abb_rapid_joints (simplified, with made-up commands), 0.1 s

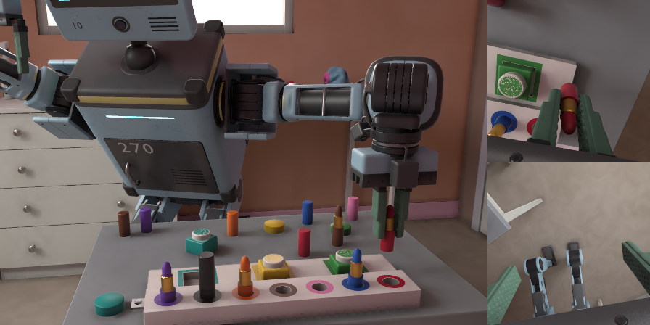R joints 163 34 -78 96 -57 115 -108, 455 -166 302, 0 0 -100, 0 -100 0, 110. L joints 139 72 -88 80 -89 101 29, 537 546 72, -1 -1 -100, -35 94 0, 18. Torso joints 187. Base. Camera 1234 485 346, -94 -22 -25, -22 98 -1
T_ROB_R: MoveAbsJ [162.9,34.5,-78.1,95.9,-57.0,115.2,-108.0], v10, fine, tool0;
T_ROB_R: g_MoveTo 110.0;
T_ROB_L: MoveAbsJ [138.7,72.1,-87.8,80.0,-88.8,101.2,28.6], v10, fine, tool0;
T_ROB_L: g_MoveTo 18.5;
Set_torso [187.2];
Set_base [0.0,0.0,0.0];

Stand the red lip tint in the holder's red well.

T_ROB_R: MoveAbsJ [163.0,34.5,-78.1,95.9,-56.9,115.2,-108.0], v10, fine, tool0;
T_ROB_L: MoveAbsJ [138.7,64.6,-87.7,68.8,-90.1,101.3,49.9], v500, fine, tool0;
T_ROB_L: g_MoveTo 0.4;
